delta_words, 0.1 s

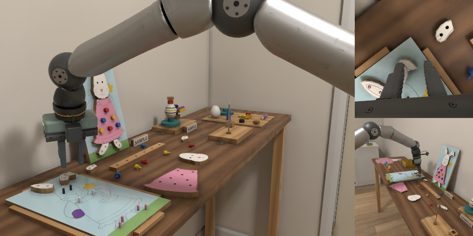R -253 271 718, -12 97 23, 88 0 47, 28. Camera 1129, 0 23 97, 100 1 0

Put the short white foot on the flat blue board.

R right 20 up 7 away 47 tipaway 4 ccw 11 tipleft 3 open 15
